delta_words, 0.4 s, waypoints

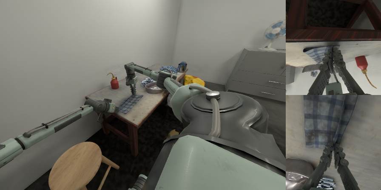R -82 442 733, 6 99 12, -88 0 47, 6. L -186 443 518, 16 68 72, -98 1 21, 2. Camera 1021, 0 54 84, 100 0 0

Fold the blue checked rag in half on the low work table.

R up 3 tipaway 0 open 24 L left 2 up 3 near 1 tipaway 0 open 28
